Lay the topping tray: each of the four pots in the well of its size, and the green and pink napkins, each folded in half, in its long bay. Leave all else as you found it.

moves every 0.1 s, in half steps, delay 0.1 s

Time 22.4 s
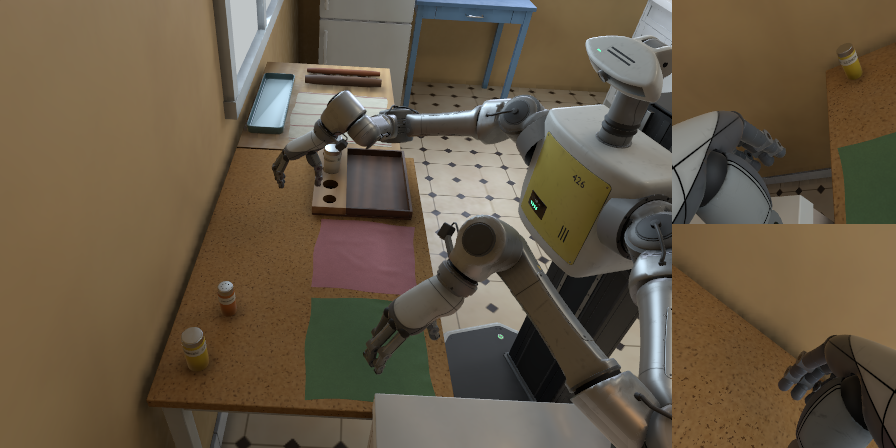C540 R481685510501600501400501501077t511504634i525598636m506598636r489598632e551675574 L532669376500600500590500543104t509510633i525388635m506387635r489387631e608647320

R461496403499488501500
R463496404499488501500
R463496404499488501500
R461496403497488503500
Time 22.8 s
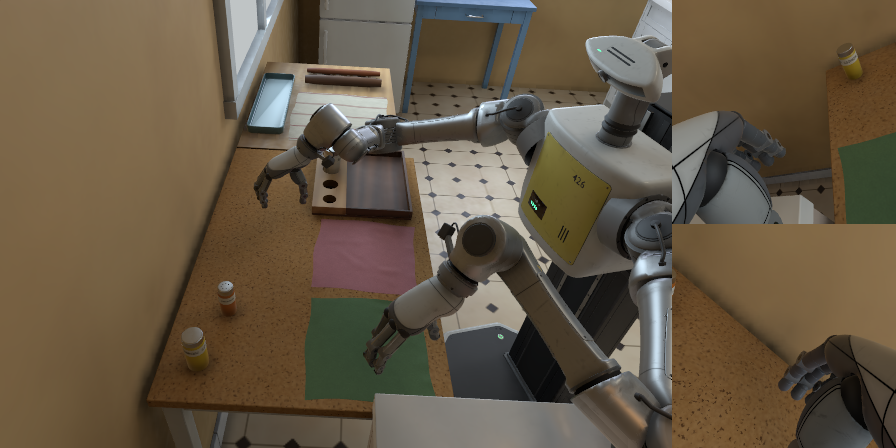C540 R472684489501600501400501493077t511504634i525598636m506598636r489598632e540674557 L532669376500600500590500543104t509510633i525388635m506387635r489387631e608647320

R460496404497490503500e467478420
R460496404499490501500
R461498405499488501500
R461502405497488503500
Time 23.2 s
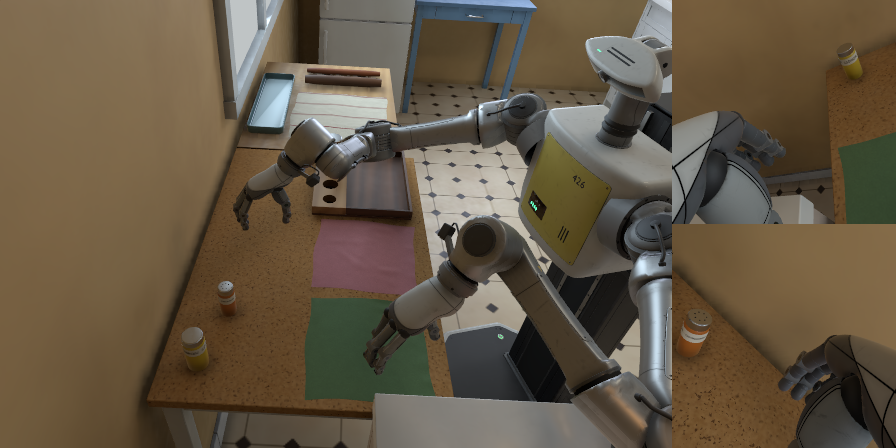C540 R463683467501600501401501485077t511504634i525598636m506598636r489598632e533669539 L532669376500600500590500543104t509510633i525388635m506387635r489387631e608647320

R461506405497488503500
R461510405497490503500
R463512407497490503500
R464514411497490503500
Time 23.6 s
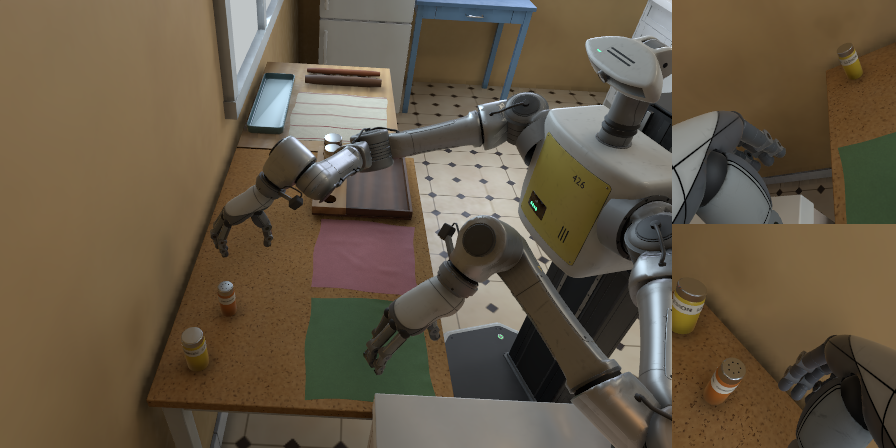C540 R454684446501600501403501477077t511504634i525598636m506598636r489598632e529663519 L532669376500600500590500543104t509510633i525388635m506387635r489387631e608647320

R468514427500490503500
R477510446
R487506470497496503500
R496504490
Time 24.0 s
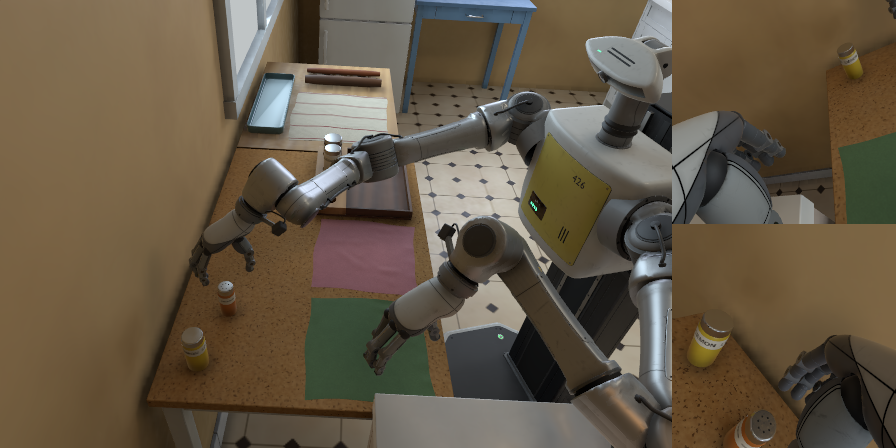C540 R447687430501600502405501470077t511504634i525598636m506598636r489598632e530657501 L532669375500600500590500543104t509510633i525388635m506387635r489387631e608647320

hold
hold
hold
hold
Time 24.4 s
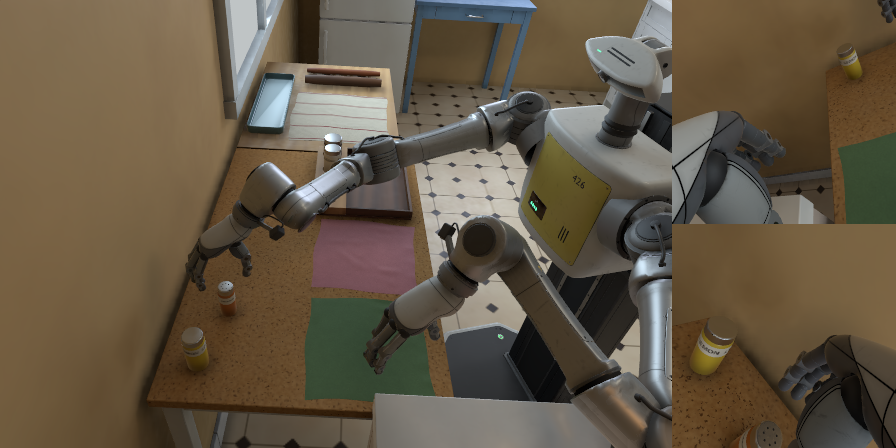C540 R446688428500600500405500469077t511504634i525598636m506598636r489598632e530657499 L532669376500600500590500543104t509510633i525388635m506387635r489387631e608647320

hold
R501500507
hold
hold
